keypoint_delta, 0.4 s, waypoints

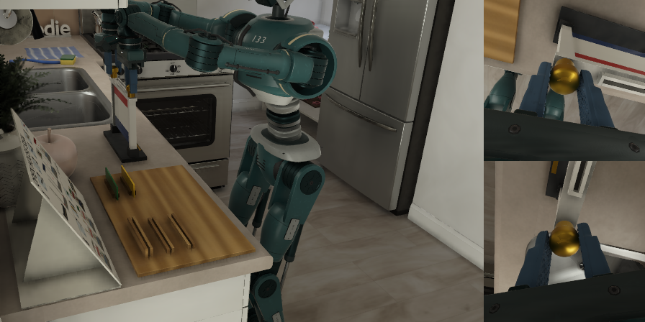R -396 462 1754, 1 100 -1, -60 0 -80, 29. L -301 461 1555, 1 100 0, -48 0 88, 29. Base. Camera 696, 2 40 92, 100 -6 0

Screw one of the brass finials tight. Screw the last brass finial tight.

R500501499510500464490501540 L500501499539500494462501509 B500500500
